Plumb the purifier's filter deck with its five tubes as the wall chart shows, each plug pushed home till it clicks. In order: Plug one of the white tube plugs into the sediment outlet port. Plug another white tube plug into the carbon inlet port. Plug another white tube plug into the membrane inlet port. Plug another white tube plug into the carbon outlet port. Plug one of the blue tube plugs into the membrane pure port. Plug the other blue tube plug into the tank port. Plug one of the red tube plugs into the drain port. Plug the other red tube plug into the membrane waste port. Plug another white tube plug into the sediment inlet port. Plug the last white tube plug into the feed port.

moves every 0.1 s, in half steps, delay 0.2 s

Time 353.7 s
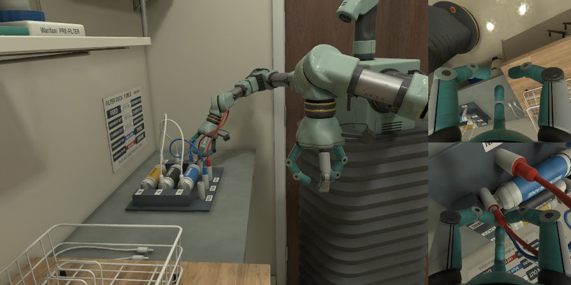C515 R479614612459588477424453455021t500482631i517509631m484510631e555545673 L553575425500600501494501400032t500524633i521487632m479487633e615536399

Rt500499501i500501501
R504490497t500498501m498500501
Ri501502501
Rt500504501i495498501m505497501
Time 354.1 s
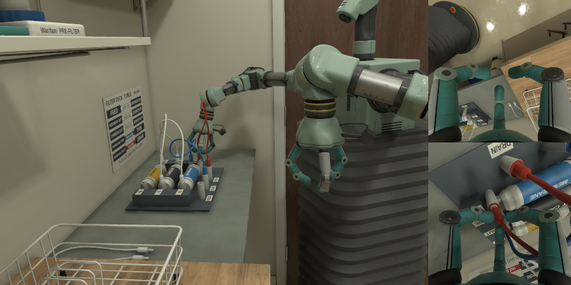C515 R479611611475596486418471451022t500481632i517509632m484510632e546543667 L553575425501600501494501400032t500524633i521487632m479487633e615536399

Ri492495501m508495501
Rt500505500i496497500m504498500
Rt500504500i495497499m505498500
Rt500504500
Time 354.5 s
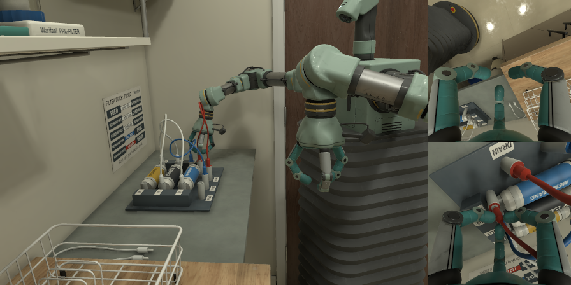C515 R480611612476596486417472451013t500484633i512507633m488507633e546542667 L553575425500600501494501400032t500524633i521487632m479487633e616536399

Rt500504500
Rt500502498i496498497m504498497
Rt500505496i490495494m510494493
Rt500507495i488494492m511493491
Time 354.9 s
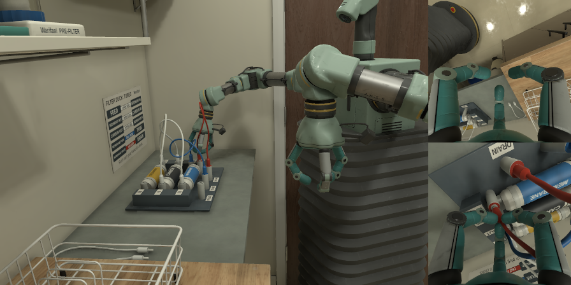C515 R480611611476596486417472451008t500488633i511506633m489506634e545542667 L553575425500600501494501400032t500524633i521487632m479487633e615536399

Ri488493492m512493491
Rt500508495i487493491m513492490
Rt500509494i486492489m514492489
Rm515492489
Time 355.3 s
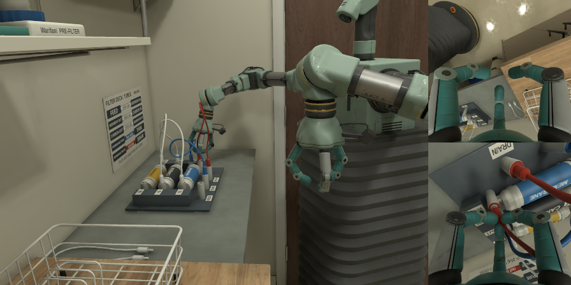C515 R480611611476596486417472451008t500488632i510505633m489506633e545542667 L553575425500600501494501400032t500524633i521487632m479487633e615536399

hold
Rm514492489
Ri486493490m514492490
Rt500508495i487493490m513492490
R502504501
R502512501i488494491m512493491
R502522501t500507495
R502526501
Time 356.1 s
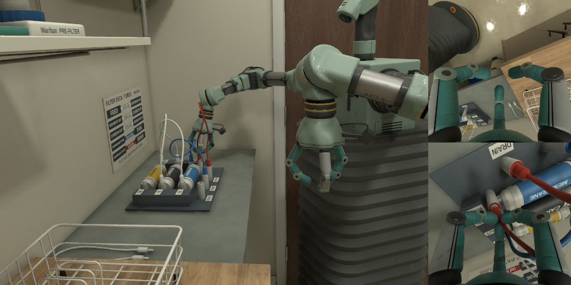C515 R480611611476596486417472451008t500488632i510505633m490506633e546542667 L553575425500600501494501400032t500524633i521487632m479487633e615536399

R502526501501500498500
R502528501t500509494i486492489m514491489
R502528501502500496500t500510494i484491488m516490488
R503528504i483490488m517490488
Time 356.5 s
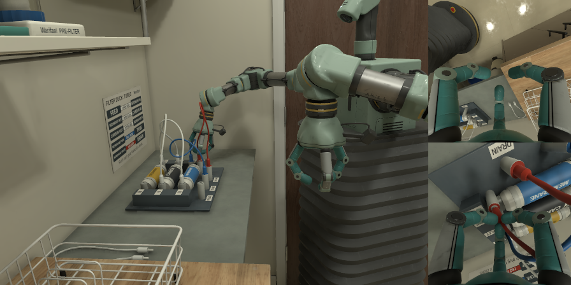C515 R480612611475596486417471451008t500488631i511506633m489507633e545543667 L554575425500600501494501400032t500524633i521487632m479487633e615536400

R503526504505500496500
hold
hold
hold
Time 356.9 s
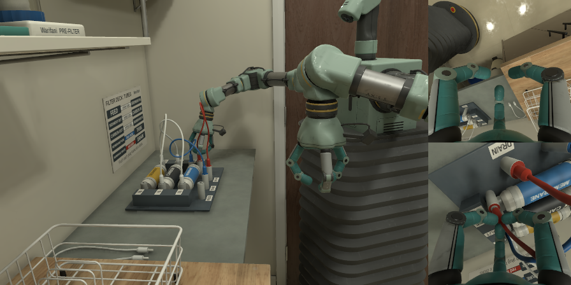C515 R480612611475596487417472451008t500489631i511506632m489507632e545543666 L554575425500600501494501400032t500524633i521487632m479487633e615536400

R504524505
hold
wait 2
R504526505
R504528505
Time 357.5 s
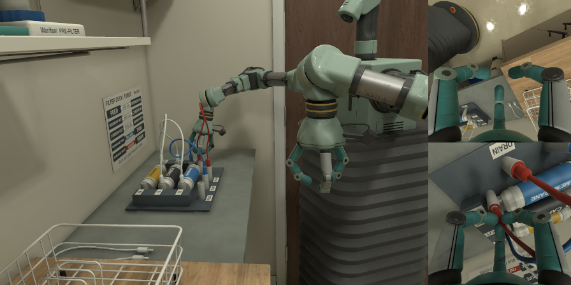C515 R480612611475596488417473451008t500489631i511506632m489507632e545543666 L553575425500600501494501400032t500524633i521487632m479487633e615536400

R504530506
hold
R501530507
hold
R500532504
R501532503
R502532501
R504530500
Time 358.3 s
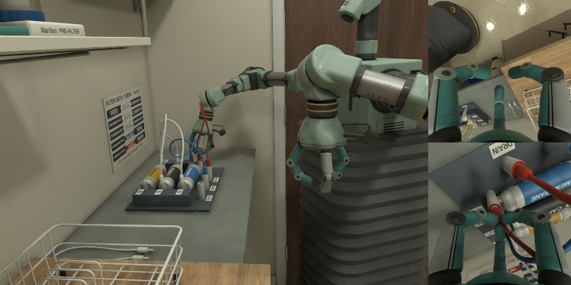C515 R480612611475596487417472451008t500489631i511506632m489507632e545543666 L554575425500600501494501400032t500524633i521487632m479487633e615536400

hold
R507532504
hold
R506530505
hold
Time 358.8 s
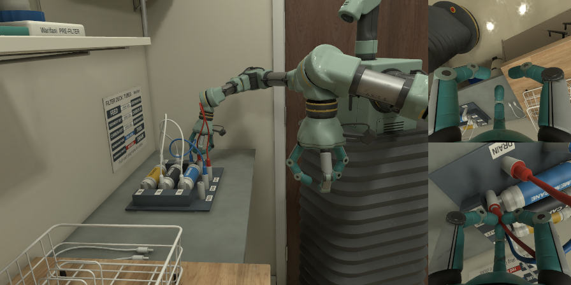C515 R480612611475596488417472451008t500489631i511506632m489507632e545543666 L553575425500600501494501400032t500524633i521487632m479487633e615536400

R504530506
hold
hold
R503530504
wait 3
R504528505
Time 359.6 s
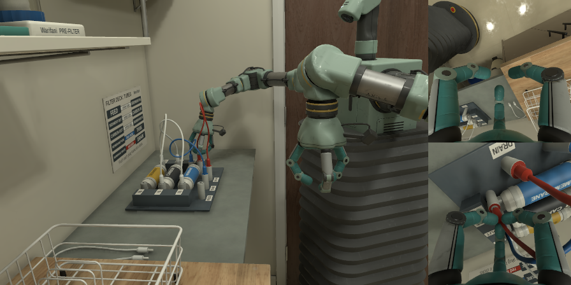C515 R480612611475596488417472451008t500489631i511506632m489507632e545543666 L554575425500600501494501400032t500524633i521487632m479487633e615536400

R506528505
hold
R507526508
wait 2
R506522505
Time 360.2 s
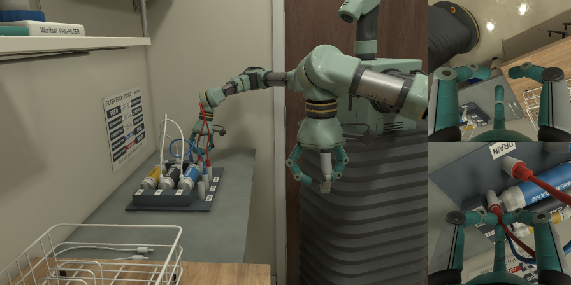C515 R480613612475596488417473451008t500489631i511506632m489507632e545543666 L553575425500600501494501400032t500524633i521487632m479487633e615536400

R506520505
R506522505
hold
R504524505
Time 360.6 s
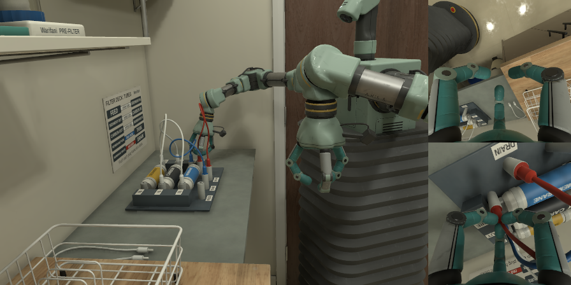C515 R480614612476596488417473451008t500489632i510506632m489507633e545543666 L553575425500600501494501400032t500524633i521487632m479487633e615536400

hold
R504526505
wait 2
R504512505t500510493m517490487
R504502505t500508495i486492490m514492490
R504498505t500497499i499499496m502499496
